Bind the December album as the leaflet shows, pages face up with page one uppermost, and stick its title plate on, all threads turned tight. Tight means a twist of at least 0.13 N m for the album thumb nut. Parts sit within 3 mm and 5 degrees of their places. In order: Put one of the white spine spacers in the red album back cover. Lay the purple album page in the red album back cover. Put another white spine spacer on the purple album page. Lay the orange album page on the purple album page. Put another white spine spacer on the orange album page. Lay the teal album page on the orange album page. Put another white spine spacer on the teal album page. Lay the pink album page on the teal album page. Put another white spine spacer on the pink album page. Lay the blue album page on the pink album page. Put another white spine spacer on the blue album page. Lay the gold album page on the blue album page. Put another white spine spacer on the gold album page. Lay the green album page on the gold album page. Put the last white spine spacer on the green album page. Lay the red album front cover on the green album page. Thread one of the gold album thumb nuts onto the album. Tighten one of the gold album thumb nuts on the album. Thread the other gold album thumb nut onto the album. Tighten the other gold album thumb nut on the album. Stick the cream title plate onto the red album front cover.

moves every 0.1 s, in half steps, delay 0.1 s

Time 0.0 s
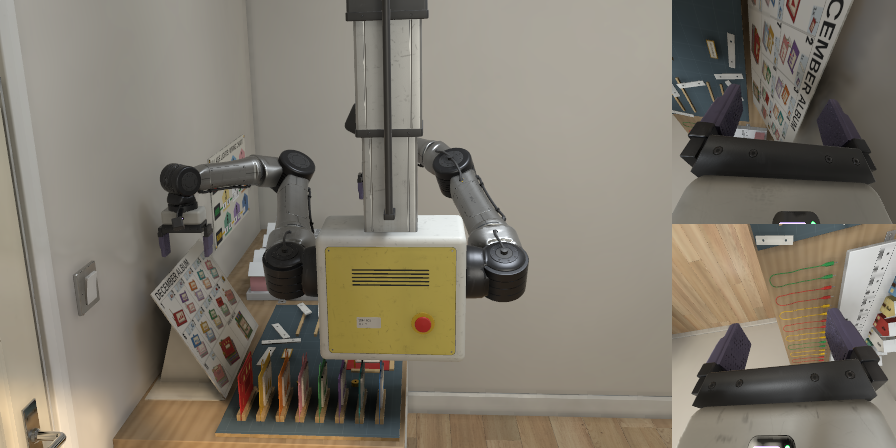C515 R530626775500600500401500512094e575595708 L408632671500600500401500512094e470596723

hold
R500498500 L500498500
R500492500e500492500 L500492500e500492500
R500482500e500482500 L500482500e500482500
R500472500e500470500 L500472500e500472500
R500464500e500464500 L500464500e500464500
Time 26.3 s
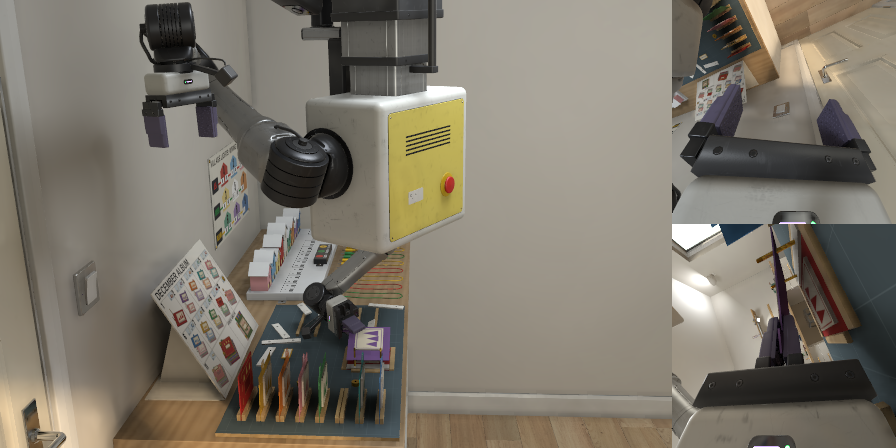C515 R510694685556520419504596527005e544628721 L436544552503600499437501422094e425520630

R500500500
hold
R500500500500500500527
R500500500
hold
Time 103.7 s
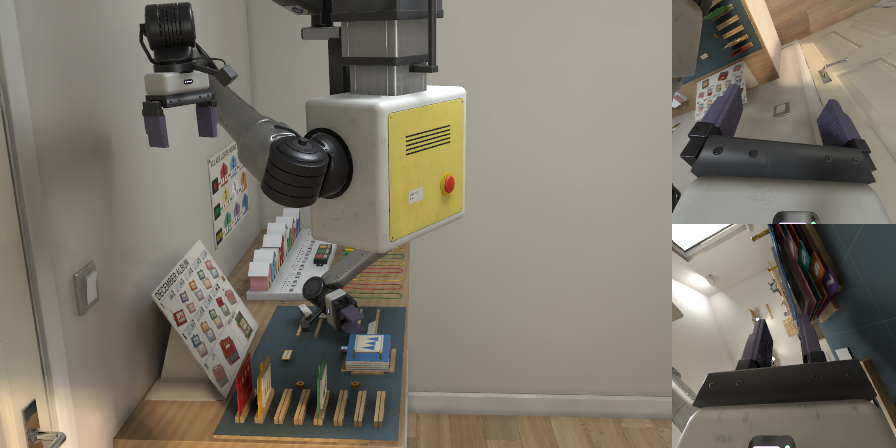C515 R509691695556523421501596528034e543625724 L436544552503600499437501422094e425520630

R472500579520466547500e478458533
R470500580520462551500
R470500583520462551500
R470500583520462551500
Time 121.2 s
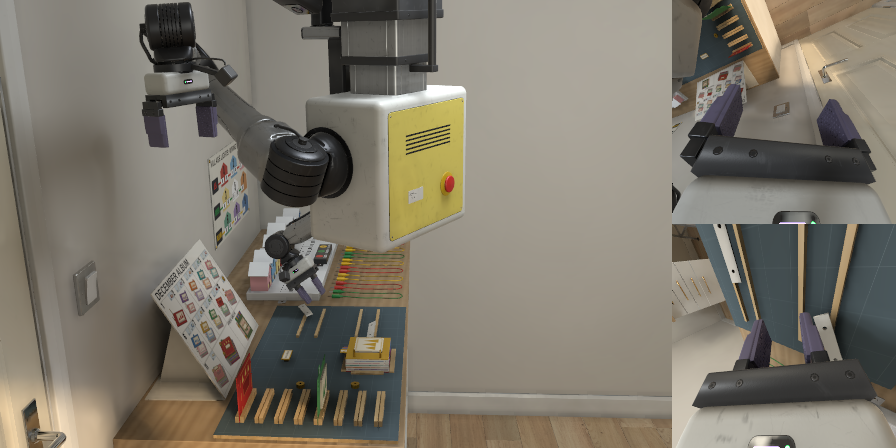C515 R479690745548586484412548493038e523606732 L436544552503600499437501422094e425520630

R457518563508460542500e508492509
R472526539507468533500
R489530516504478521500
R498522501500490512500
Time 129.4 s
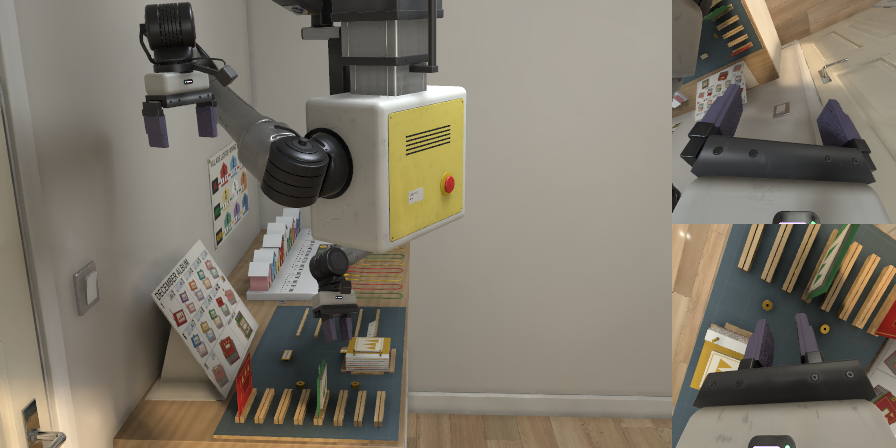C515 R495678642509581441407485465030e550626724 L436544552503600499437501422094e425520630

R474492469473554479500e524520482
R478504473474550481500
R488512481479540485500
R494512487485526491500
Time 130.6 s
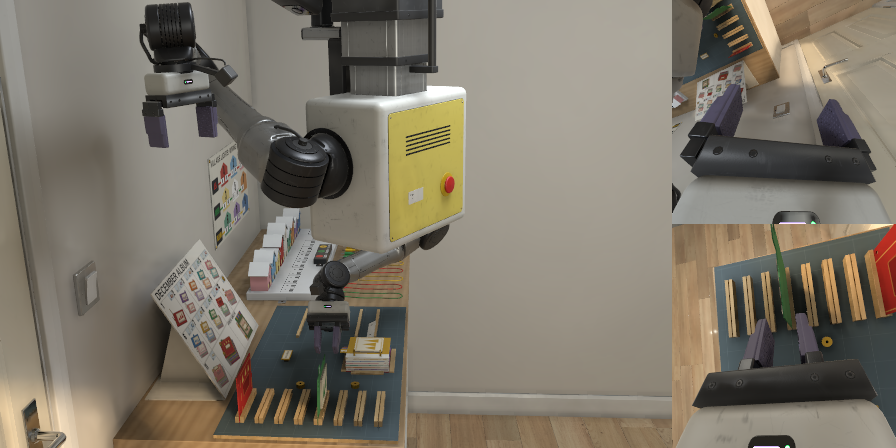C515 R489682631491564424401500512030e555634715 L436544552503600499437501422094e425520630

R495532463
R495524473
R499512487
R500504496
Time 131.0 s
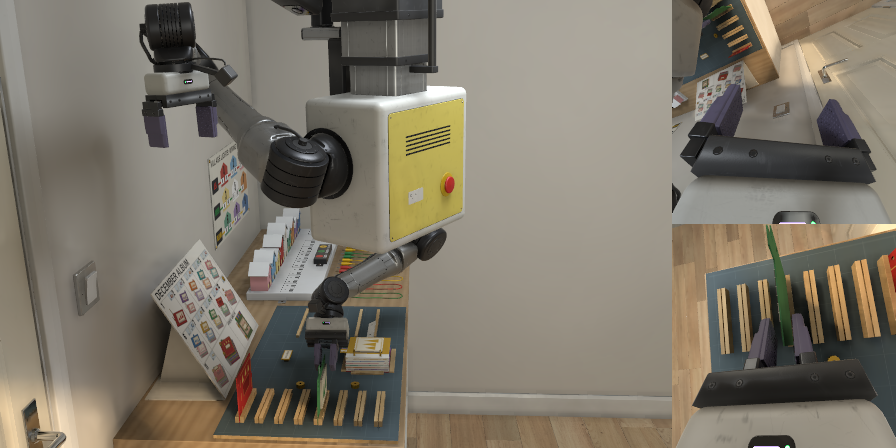C515 R488687624491564424401500512022e553638710 L436544551503600499437501422094e425520630

hold
R500500500501500502478
hold
hold
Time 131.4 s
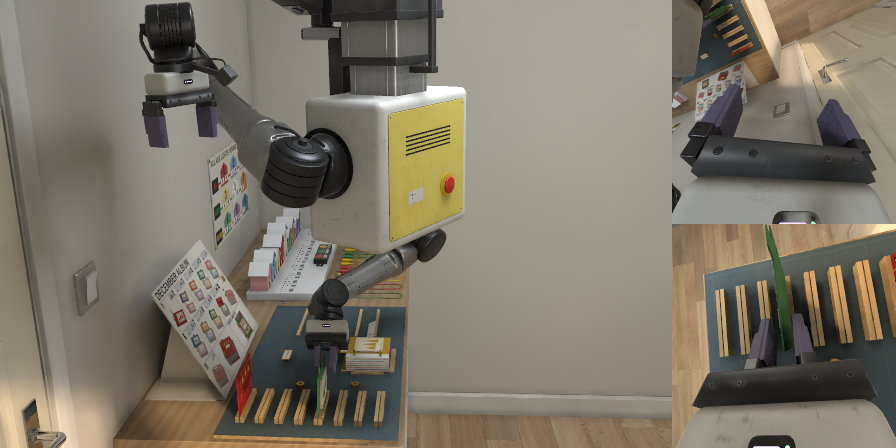C515 R488688624491565424401500512022e553638710 L436544552503600499437501422094e425520630

hold
hold
hold
R502500499499500498500
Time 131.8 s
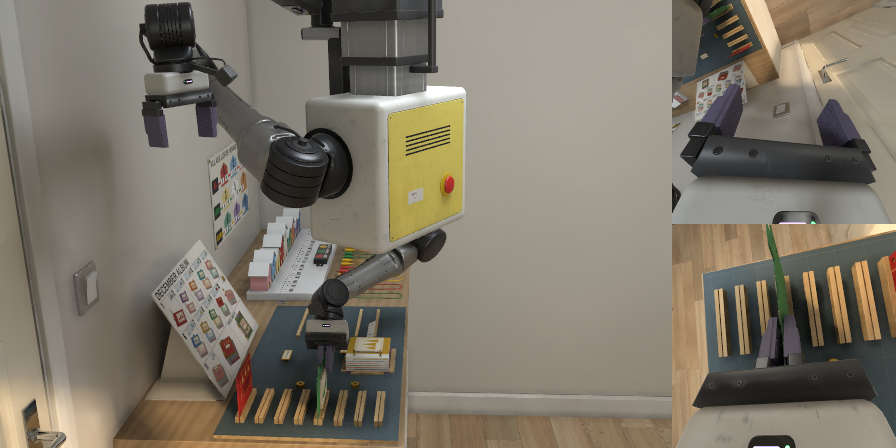C515 R488688624490565424401499512005e553638710 L436544552503600499437501422094e425520630

hold
hold
R502474511
R504448528500500500500
R508432566
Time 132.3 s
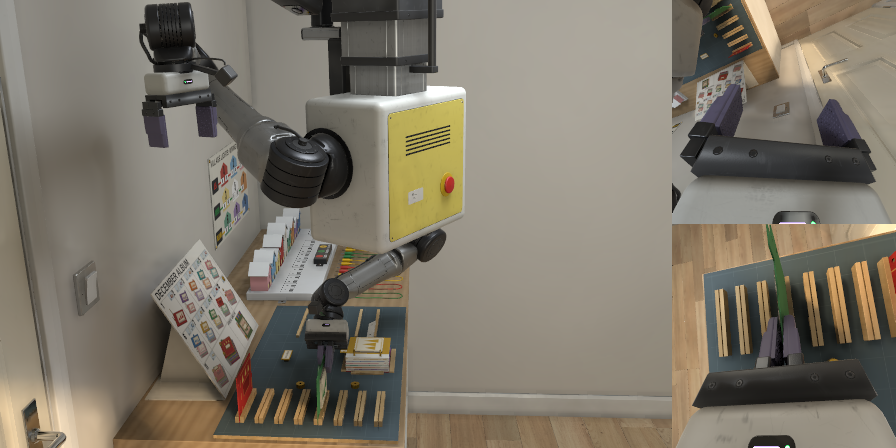C515 R488684625491564424401500512005e554636713 L436544551503600499437501422094e425520630

R511432597e530436571
R513436615499500498500
R515440618498500494500
R523460604500502474500
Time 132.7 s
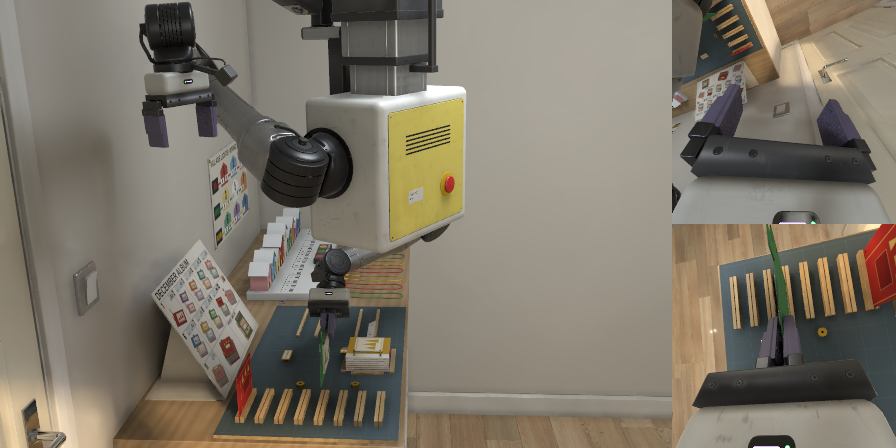C515 R491671645491565424401500512005e562622727 L436544552503600499437501422094e425520630

R528482589501506452500
R527502566500508441500
R528512548500510436500
R529518538502508435500
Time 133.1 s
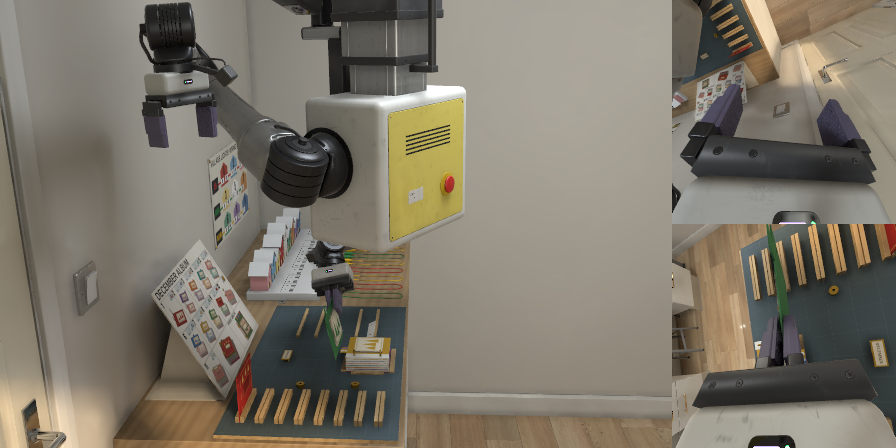C515 R496667662509565424407532517005e562616732 L436544552503600499437501422094e425520630

R528520537502508435500
R528518537502508435500
R527516535502508435500
R526516538502508435500
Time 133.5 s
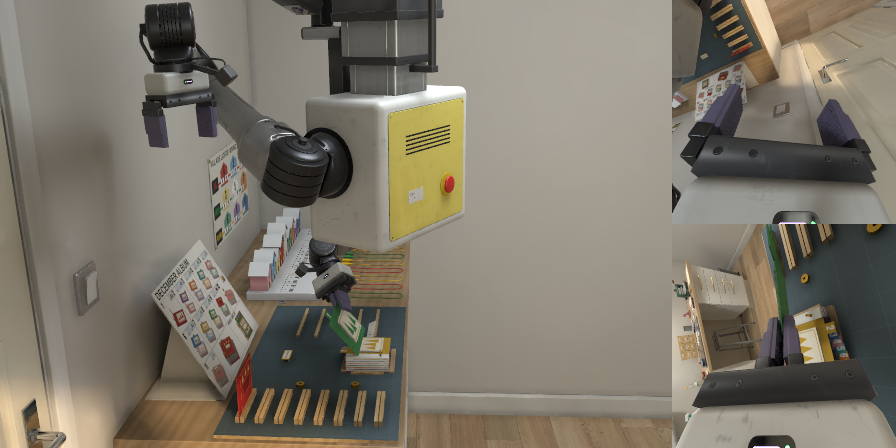C515 R502671669532555423432570522005e557616733 L436544552503600499437501422094e425520630

R525514536502508435500
R525514536503508437500
R525516536501508438500
R523522533500508441500
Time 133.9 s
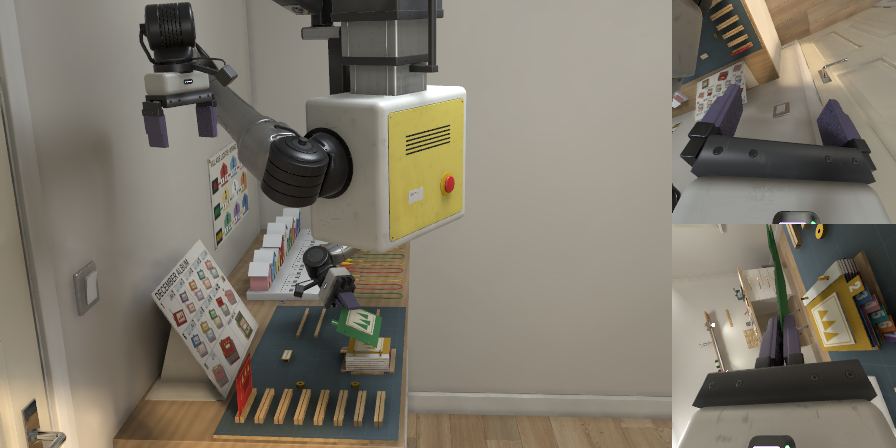C515 R507674677549537421472592526005e553617732 L436544552503600499437501422094e425520630

R521532529502508447500
R513540518502504466500
R505542508e477516486
R500528500
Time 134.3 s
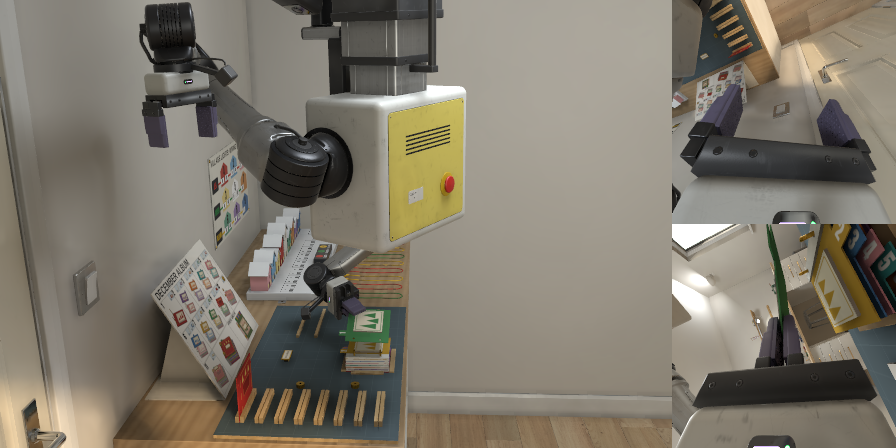C515 R511681682555521419504596527005e548621729 L436544552503600499437501422094e425520630

hold
hold
hold
R497504499499500498500
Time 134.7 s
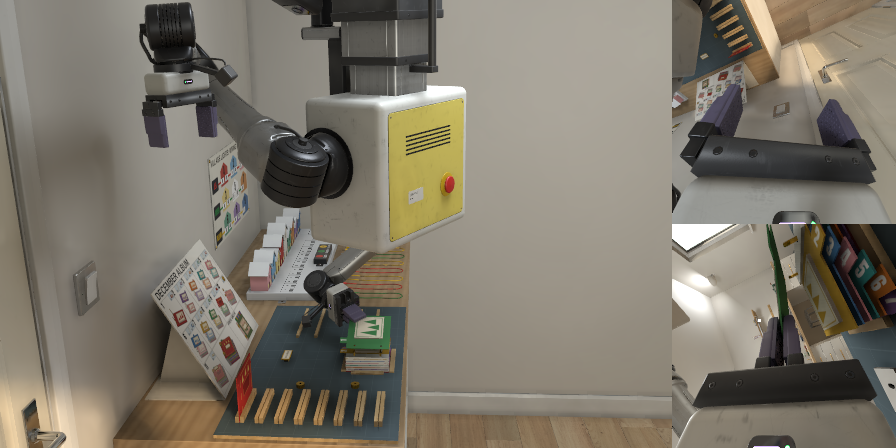C515 R511683682555521419503596527005e548621728 L436544552503600499437501422094e425520630

R497508499
R497512499
R500512500
R500510500
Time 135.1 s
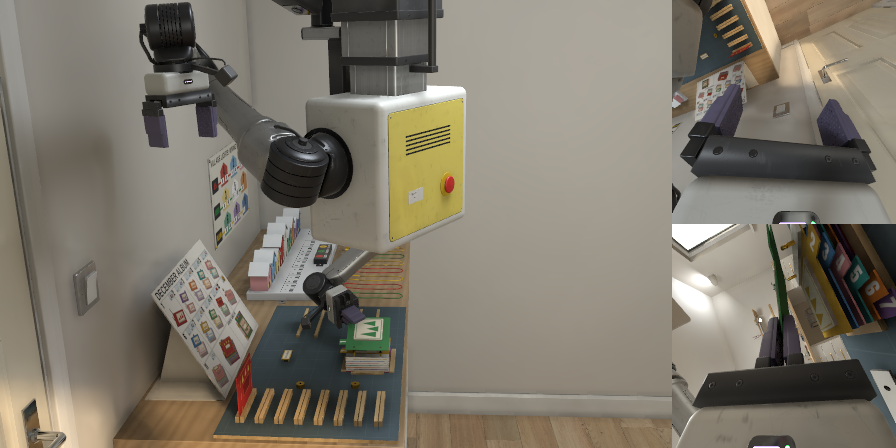C515 R510685682555520419504596527005e546622727 L436544551503600499437501422094e425520630

R500510500
R500514500
R500516500
R502512499
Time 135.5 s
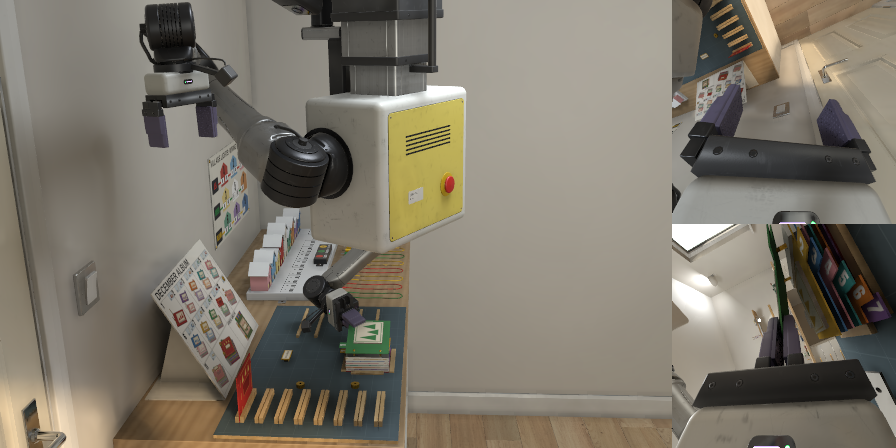C515 R510688682555520419504596527005e545624726 L436544552503600499437501422094e425520630

hold
hold
hold
R500500500500500500510
R500500500500500500509
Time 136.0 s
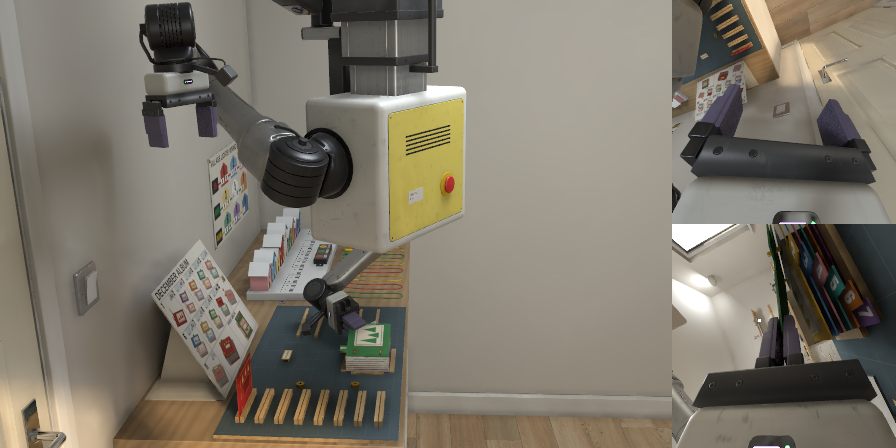C515 R511689682555520419504596527005e545624726 L436544552503600499437501422094e425520630

hold
hold
hold
hold
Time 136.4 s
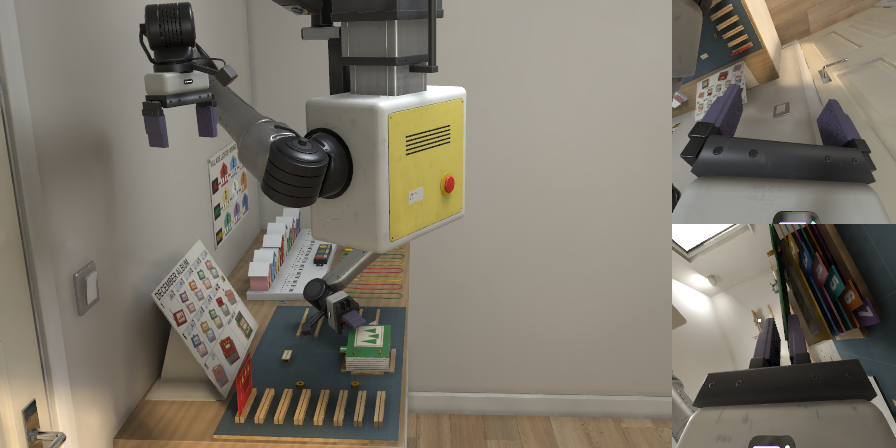C515 R511689682555520419504596527014e545624726 L436544552503600499437501422094e425520630

R499500503500500500518
R497498521
R495498541
R495496555
R495494555502498503500
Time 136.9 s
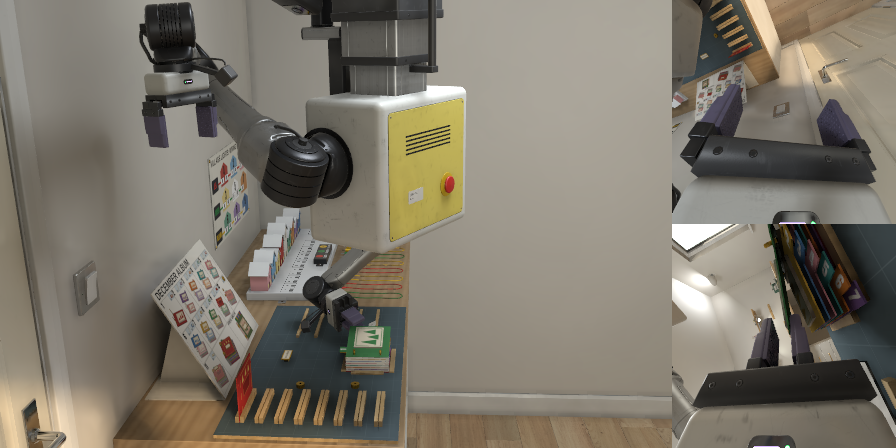C515 R510688689555520419504596527027e544623726 L436544552503600499437501422094e425520630

R497484540508494521500
R502474525516490540500
R512468523522484557500
R519470533527476568500
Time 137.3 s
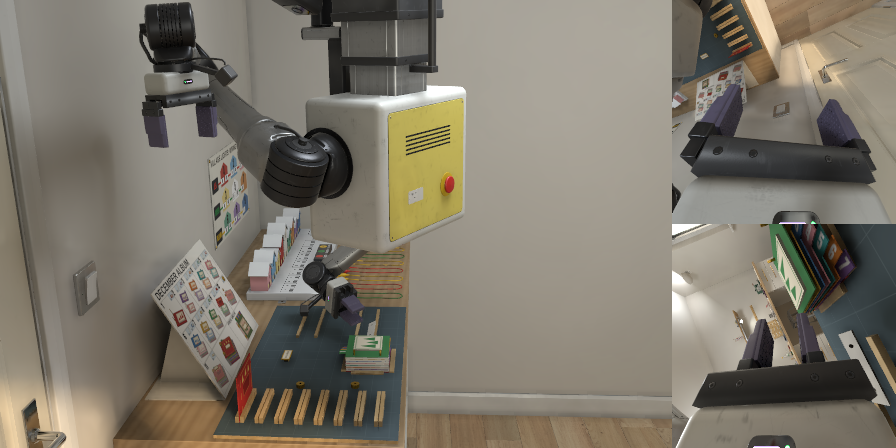C515 R510684696553542426478591536032e551615733 L436544551503600499437501422094e425520630

R525484548530470571500
R530498559533464571497e580438530
R533512560535460567497e579442521
R529522557537458566500
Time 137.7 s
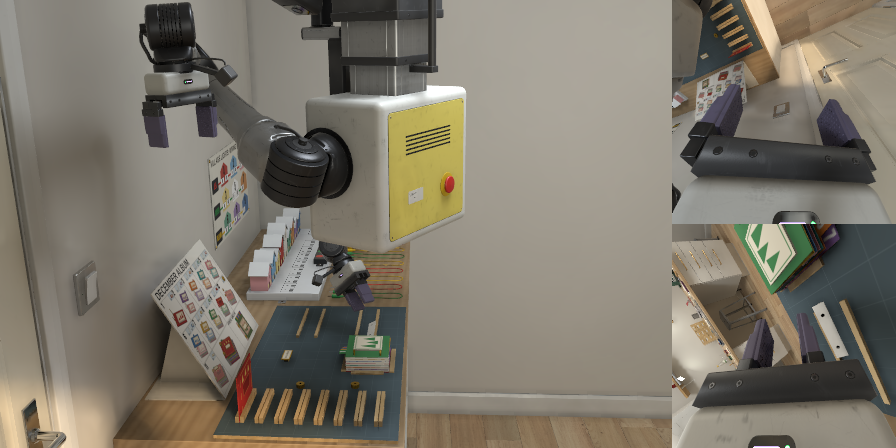C515 R516683707537580452429557541032e568603740 L436544552503600499437501422094e425520630

R521540548539456563500
R514554536542454556500
R504558521539458544500
R499550513535464533500
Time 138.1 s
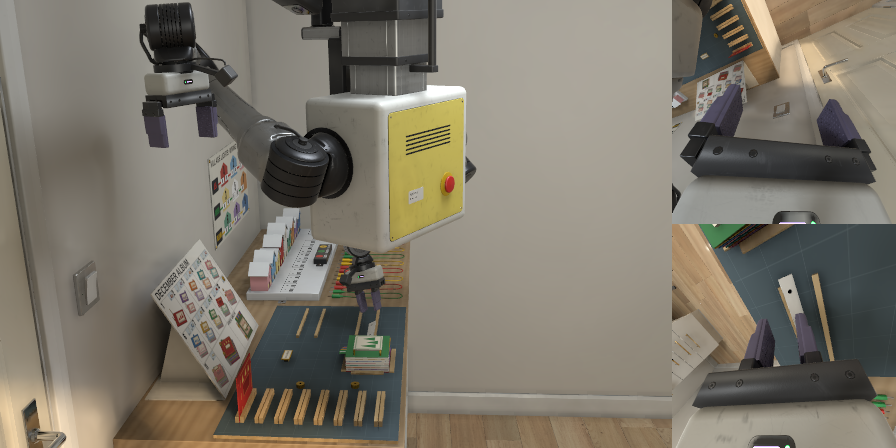C515 R519692715511598486404514524029e579600739 L436544552503600499437501422094e425520630

R497536507526474522500
R498522504519484514500
hold
hold
